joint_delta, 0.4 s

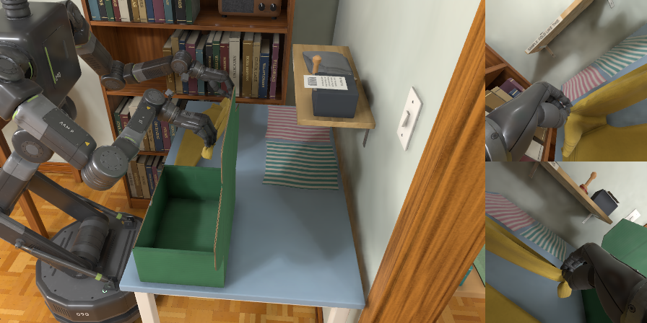R joints 49 17 -77 103 -11 -91 82, 505 -13 867, 41 -6 -91, 90 -12 41, 0, tips 15 51 120, 20 59 126, 4 57 126, -12 51 122, -28 53 109. L joints 13 28 -6 103 20 -48 12, 558 300 861, 42 -3 -91, -91 5 -42, 0, tips 16 -52 120, 23 -59 126, 3 -51 124, -12 -50 122, -28 -51 109. Torso joints 309. Base. Camera 605 -1078 1623, 1 78 -62, 100 0 1

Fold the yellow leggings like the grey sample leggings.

R522493540436577551460500t506528481i499474488m501488494r500500500l500500500 L588477467420494443498500t505474482i496527488m501508496r500500500l500500500 B500500500
